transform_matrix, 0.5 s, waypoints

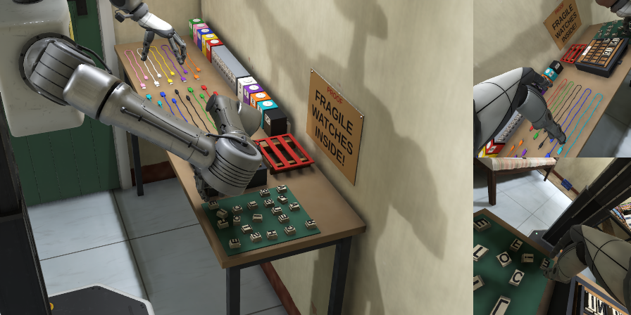R 433 -129 41, 7 0 -100, -100 -1 -7, 14, tips 15 29 135, 16 71 135, 7 47 80, -11 44 71. L 425 360 237, 0 0 -100, -91 42 0, 104, tips 9 10 133, 25 -112 135, 6 -113 135, -11 -113 131. Base. Camera 38 -1388 1048, 29 78 -56, 94 -34 0
right matrix: 0.014 -0.998 0.069 0.433 -1.000 -0.014 0.000 -0.129 0.001 -0.069 -0.998 0.041; gripper: 0.014; thumb: 0.015 0.029 0.135; index: 0.016 0.071 0.135; middle: 0.007 0.047 0.080; ring: -0.011 0.044 0.071
left matrix: -0.419 -0.908 0.001 0.425 -0.908 0.419 -0.003 0.360 0.003 -0.002 -1.000 0.237; gripper: 0.104; thumb: 0.009 0.010 0.133; index: 0.025 -0.112 0.135; middle: 0.006 -0.113 0.135; ring: -0.011 -0.113 0.131
base: 0.000 0.000 0.000

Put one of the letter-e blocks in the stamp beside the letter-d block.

right matrix: 0.014 -0.998 0.069 0.430 -1.000 -0.014 0.000 -0.127 0.000 -0.069 -0.998 0.017; index: 0.016 0.072 0.135
left matrix: -0.419 -0.908 0.001 0.425 -0.908 0.419 -0.001 0.359 0.001 -0.001 -1.000 0.238
